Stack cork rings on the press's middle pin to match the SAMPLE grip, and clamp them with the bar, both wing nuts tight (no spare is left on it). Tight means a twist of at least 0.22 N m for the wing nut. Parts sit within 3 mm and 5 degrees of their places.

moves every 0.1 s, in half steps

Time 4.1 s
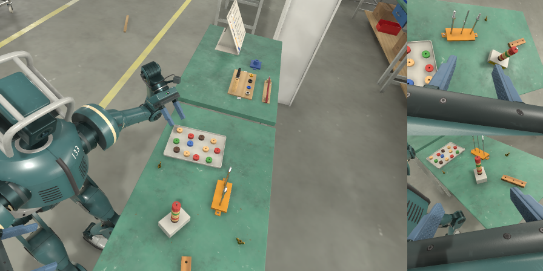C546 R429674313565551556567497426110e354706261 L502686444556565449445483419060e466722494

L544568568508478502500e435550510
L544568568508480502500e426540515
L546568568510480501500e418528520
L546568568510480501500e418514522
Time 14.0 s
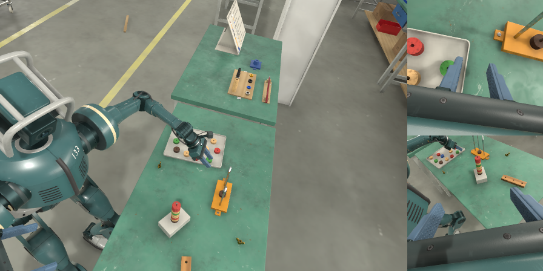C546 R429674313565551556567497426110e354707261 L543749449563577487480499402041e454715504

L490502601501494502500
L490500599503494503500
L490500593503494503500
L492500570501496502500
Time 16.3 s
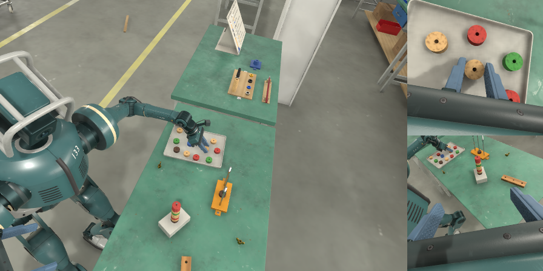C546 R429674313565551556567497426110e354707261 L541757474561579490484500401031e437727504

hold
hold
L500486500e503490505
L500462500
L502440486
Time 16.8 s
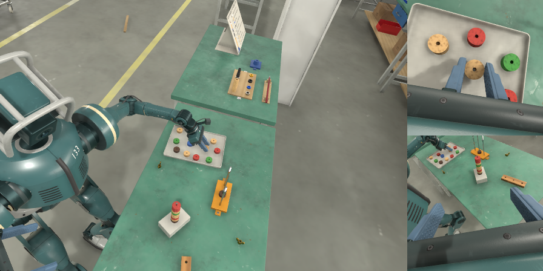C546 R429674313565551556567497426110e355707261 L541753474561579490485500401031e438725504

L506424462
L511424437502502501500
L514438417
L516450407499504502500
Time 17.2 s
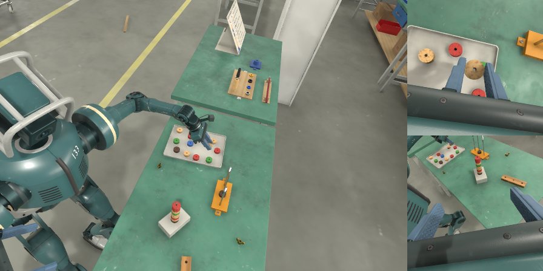C546 R429674313565551556567497426110e354707261 L543738461561579490484501401031e449718505

L517452403
L515452403500504500500
L515452403500504500500
L515452405498504499500
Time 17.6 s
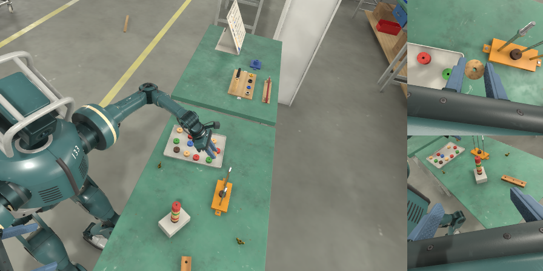C546 R429674313565551556567497425110e354707261 L546727440560579489481501402031e465698502

L517452405498504499500
L516452407500504500500e558394447
L516454407500504500500e552406437
L514460417
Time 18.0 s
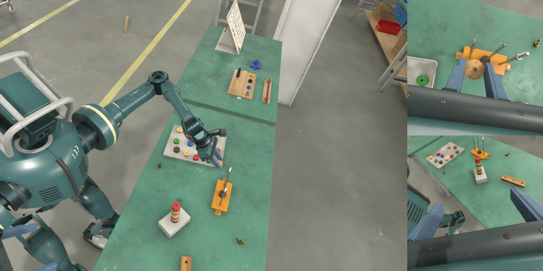C546 R429674313565551556567497425110e354707261 L549717419560579487479501402031e478674490

L510468439498504499500
L506480462
L504492485
hold
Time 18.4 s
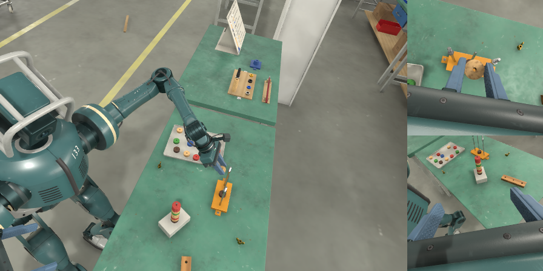C546 R429674313565551556567497426110e354707261 L551712409560579486477500403031e482666483

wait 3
L499500502
hold
L499500502
hold
hold
L519500497
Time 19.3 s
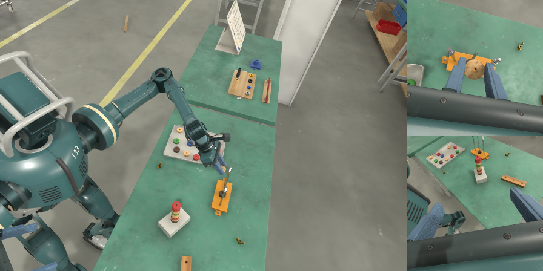C546 R429674313565551556567497426110e354707261 L551712410560579486477500403031e481667484

L537500491
L540504490
L529506491
L520510495
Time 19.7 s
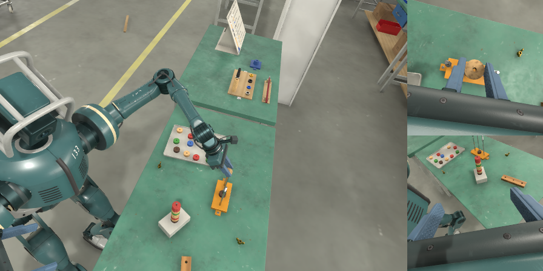C546 R429674313565551556567497426110e354707261 L558713408560579486477500403031e484664479

L509514498
L504518501
L500524500
L500538500
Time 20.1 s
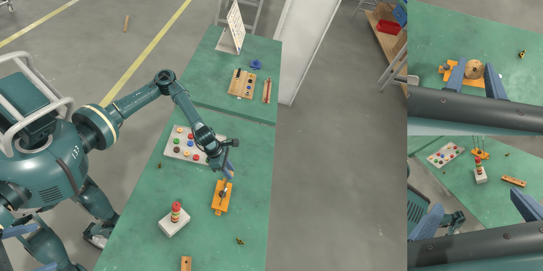C546 R429674313565551556567497426110e354707261 L559717407560579486477500403031e485665478

L500552500
L500566500e511524499
L500578500
L500582500e514510487
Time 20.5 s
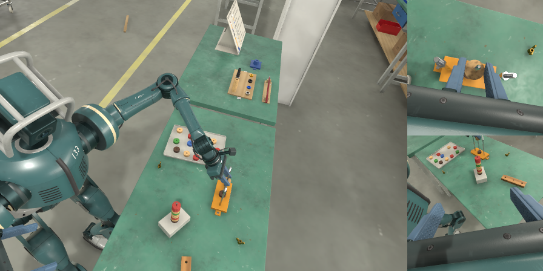C546 R429674313565551556567497426110e354707261 L560731407560579486477500403031e487669477

L498580501e514500479
L498572501e515498475
L499564502e514502477
L499548502e514504479
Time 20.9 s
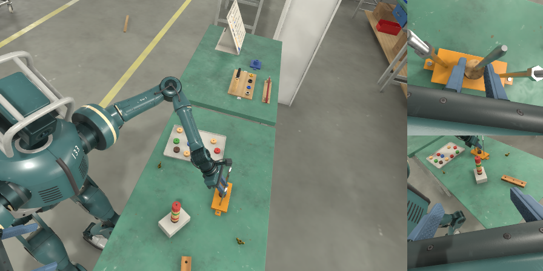C546 R429674313565551556567497426110e354707261 L559747407560579486477500403030e491669472

L498532501e507500487
L499514502e504498491
Le501498498
hold
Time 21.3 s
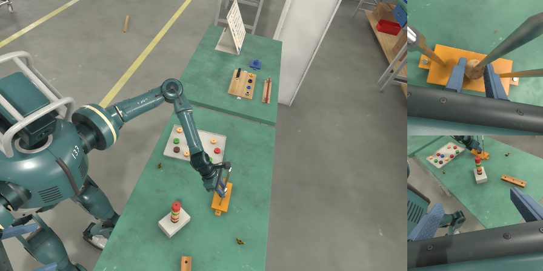C546 R429674313565551556567497426110e354707261 L559751407560578485477500403030e492669470

hold
L499502502502500501511
hold
L500500500
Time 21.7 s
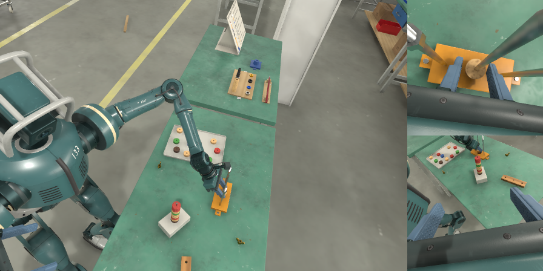C546 R429674313565551556567497426110e354707261 L559751408560579486477501403041e492669470

hold
L489492501
L472486505
L456478519
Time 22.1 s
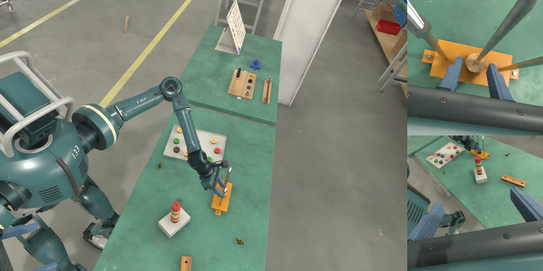C546 R429674313565551556567497426110e354707261 L555749409560579486477501403041e490669472

L447476538499498502500
L457482559
L483494580499498502500
L503502596501498504500
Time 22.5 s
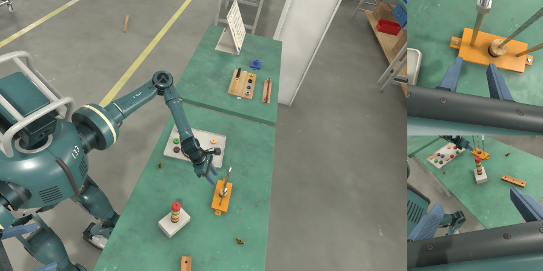C546 R429674313565551556567497426110e354707261 L549746424559579487478500402041e480674488

L513506601501496504500
L513506599501496504500
L512506596501498504500e438640539
L512506596501498504500
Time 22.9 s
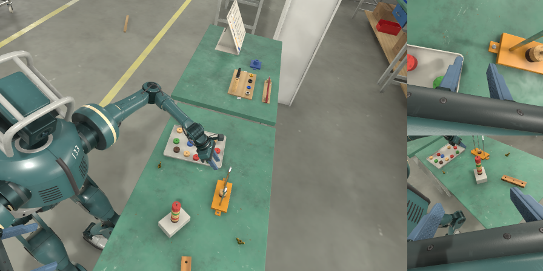C546 R429674313565551556567497426110e354707261 L552747445557582488480499402041e466699501

L512508604503496505500
L511506600
L511506598503496503500
L511504584
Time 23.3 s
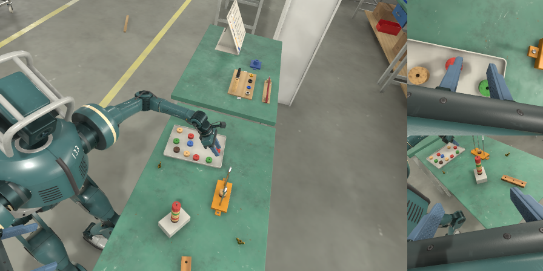C546 R429674313565551556567497426110e354707261 L554749466554583490482500402041e457714503

L508502562501498502500
L504502538
L502500517
hold
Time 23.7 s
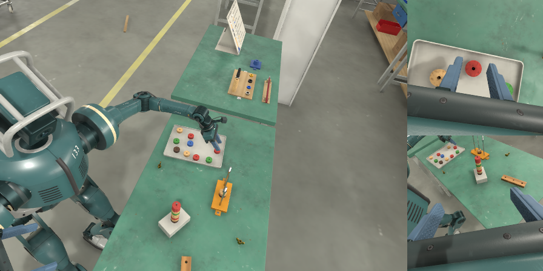C546 R429674313565551556567497426110e354707261 L555749473554584490482500402041e456716503

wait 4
L502500499
hold
hold
hold
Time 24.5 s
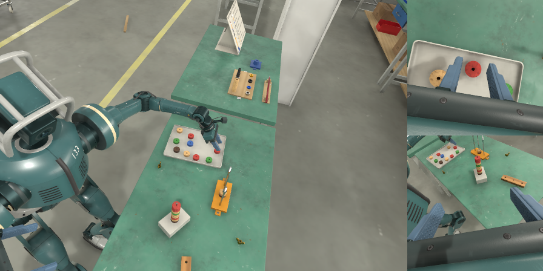C546 R429674313565551556567497426110e354707261 L555749473554584491483500402041e456715503

L498512499
L498524499
L498528499
L500526500
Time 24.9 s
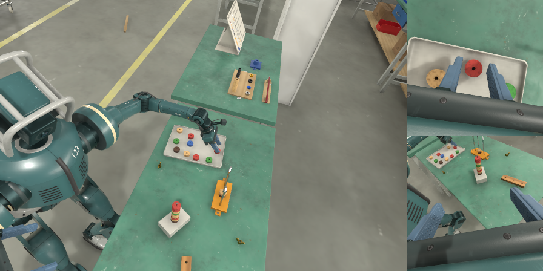C546 R429674313565551556567497426110e354707261 L555753473554584491483500402041e455717503

L500524500
L501520498
L501512498
L500504500
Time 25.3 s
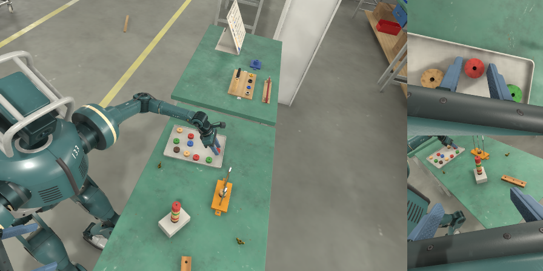C546 R429674313565551556567497426110e354707261 L555757473554584491483500402041e455717503

hold
hold
L500500500500500500460
hold
hold
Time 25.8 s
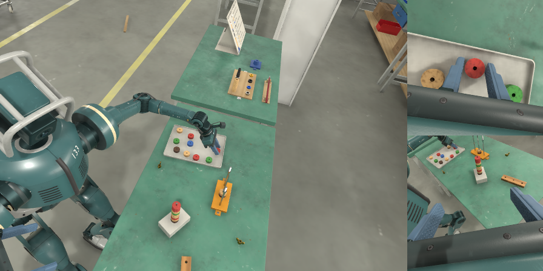C546 R429674313565551556567497426110e354707261 L555757473554584491483500402032e455717503

hold
L500496500
L501474498
L500450494
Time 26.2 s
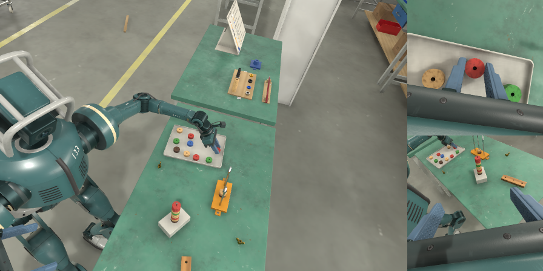C546 R429674313565551556567497426110e354707261 L555755473554584491483500402031e455717503

L498432475
L498424452
L498430429500502500500e535442501
L494444412e540428498
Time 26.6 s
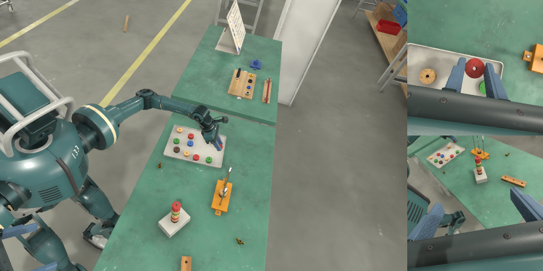C546 R429674313565551556567497426110e354707261 L555740463554584490482500402031e460709503

L495452403499504502500e546422489
L495452403
L496452406500502500500
L495452403500504500500
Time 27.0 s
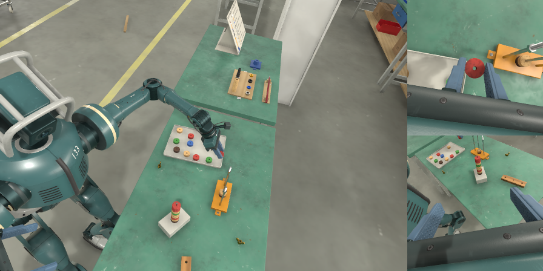C546 R429674313565551556567497426110e354707261 L553729442554584490481500402031e470689499

L495452403
L496452406e539408446
L497454408500502500500e536424441
L496456412500504500500
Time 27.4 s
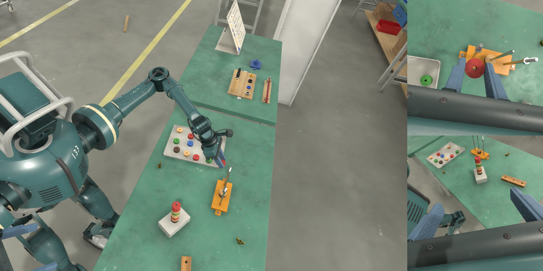C546 R429674313565551556567497426110e354707261 L552719421553584489479501402031e478668488

L496462429
L497474450
L500488475
hold
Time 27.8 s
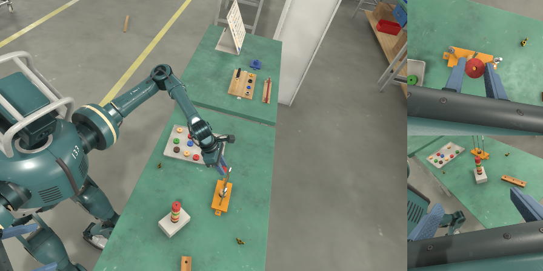C546 R429674313565551556567497426110e354707261 L551713409553584488478501403031e482660479

L500500500
hold
L502498501
L515500498
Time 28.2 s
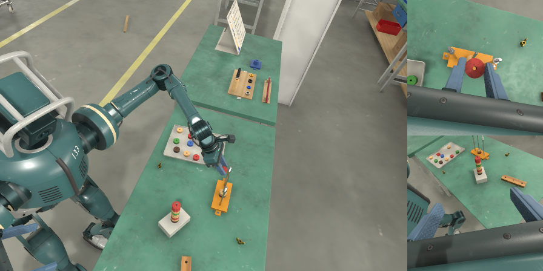C546 R429674313565551556567497426110e354707261 L552712409553584488477500403031e482660479

L529500493
L533502492
L526504495
L515508498
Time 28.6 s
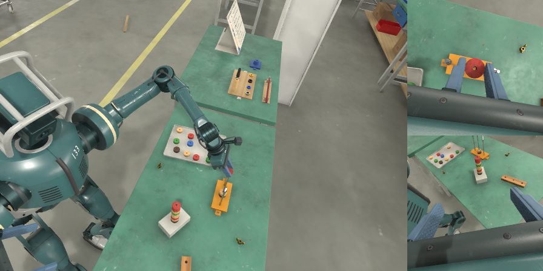C546 R429674313565551556567497426110e354707261 L558713408553584488477500403031e484659475

L509514498
L504518499
L500524500
L498536499
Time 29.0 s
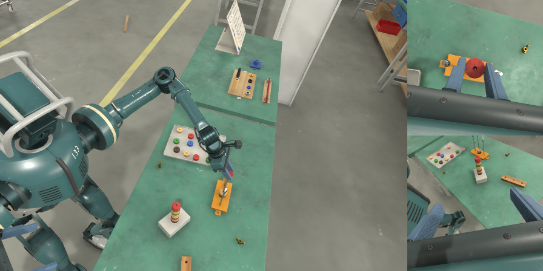C546 R429674313565551556567497426110e354707261 L559718408553584488477500403031e485660474

L500548500
L500560500
L499572502e513526499
L500574500
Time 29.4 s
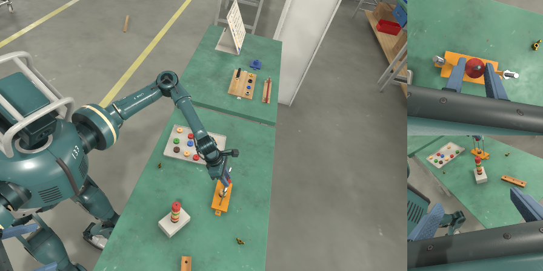C546 R429674313565551556567497426110e354707261 L559732408553584488477500403031e487663473

L500574500
L498566501499500502500
L498556501
L498542499
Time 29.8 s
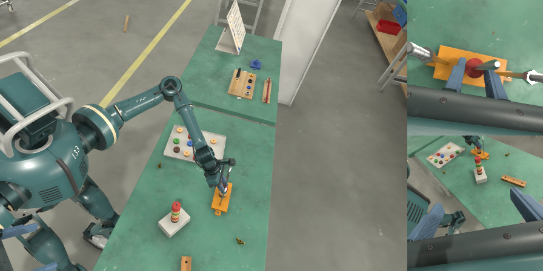C546 R429674313565551556567497426110e354707261 L559745408553584488477500403031e490667471

L500528500
L500514500
hold
hold
hold
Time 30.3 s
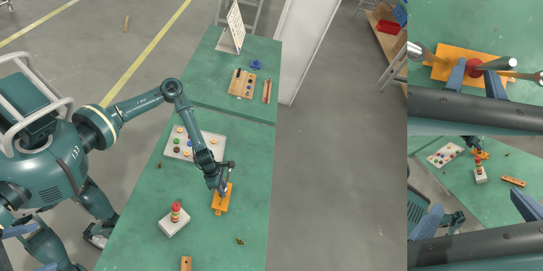C546 R429674313565551556567497426110e354707261 L559748408553584488477500403031e491668470

L500500500500500500510
hold
hold
hold
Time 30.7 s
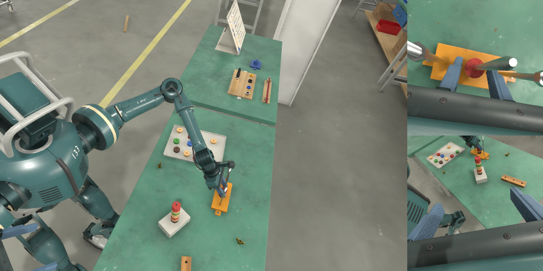C546 R429674313565551556567497426110e354707261 L559748408553584488477500403041e491668470

L489498503
L469496506
L448496517
L431496533500502500500
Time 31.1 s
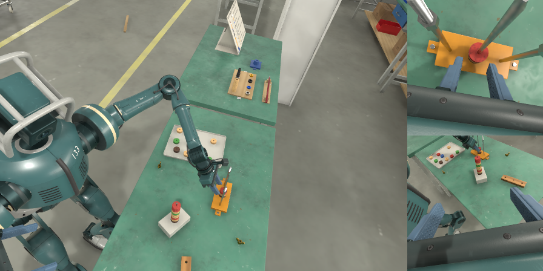C546 R429674313565551556567497426110e354707261 L551747410553584488477500403041e489669475

L430498554
L438500570501504502500e432566600
L448502577501506504500
L453504575501506504500
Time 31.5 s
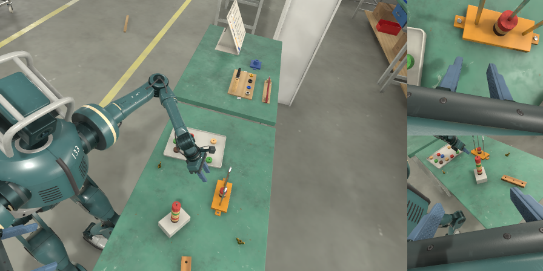C546 R429674313565551556567497426110e354707261 L538747426551585486474500403041e475683495

L456506571501504504500e407650562
L455506577501504504500
L452506587503504503500
L450504586503504503500
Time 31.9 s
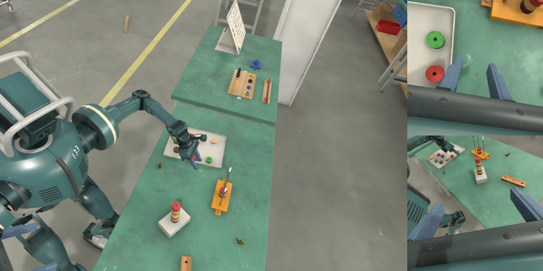C546 R429674313565551556567497426110e354707261 L528748443549586485471500404041e454714504

L450504588503504505500
L453506585503504505500
L459506578503504505500
L468504560501504502500
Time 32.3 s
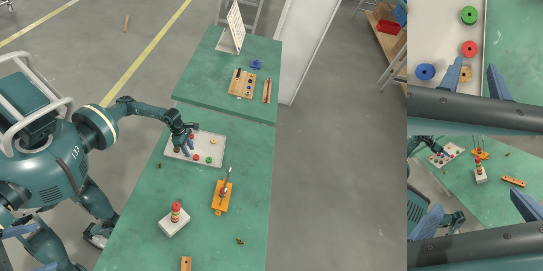C546 R429674313565551556567497426110e354706261 L518749460546587484468500405041e434727504

L479502540501502502500
L489502520
L496500507
hold
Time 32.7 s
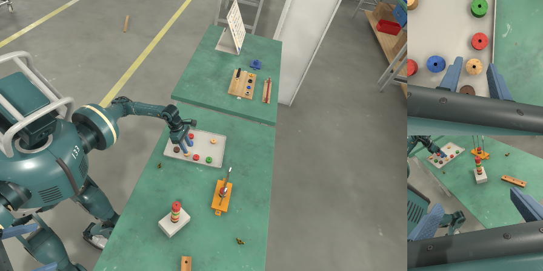C546 R429674313565551556567497426110e354706261 L516749464545588484467500406041e429729504

hold
L502514499
L505526497
L502528499
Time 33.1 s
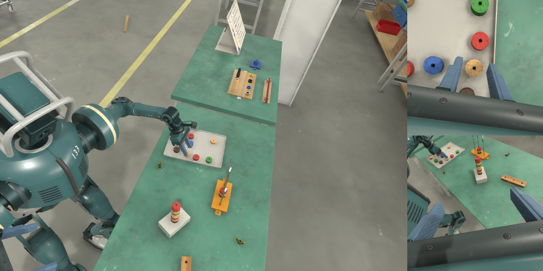C546 R429674313565551556567497426110e354706261 L517753463545588484467500406041e429729503

L502524501
L500524500
L500522500
hold
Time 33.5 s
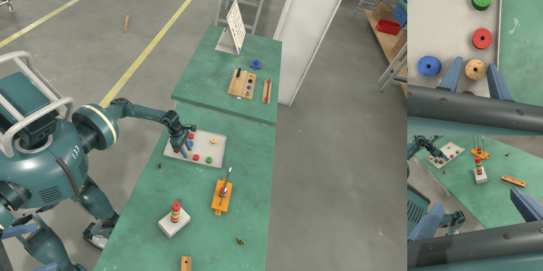C546 R429674313565551556567497426110e354706261 L517757463545588485467500406041e427730503

L500504500
hold
hold
L500500500500500500460
hold
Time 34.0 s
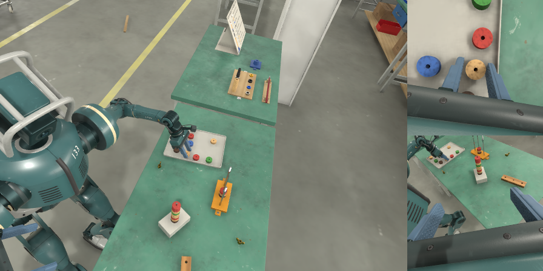C546 R429674313565551556567497426110e354706261 L517758463545588485467500406032e427730503

hold
hold
L500496500
L500474500
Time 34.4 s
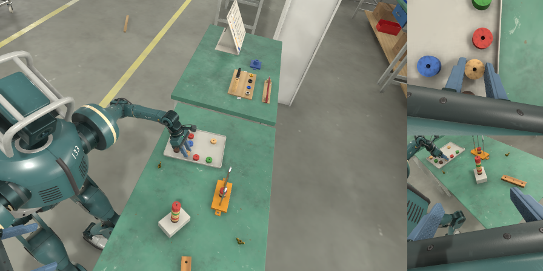C546 R429674313565551556567497426110e354706261 L517757463545588485467500406031e427730503

L503450495
L514430479e548470513
L527424460500498500500
L541432438500496500500
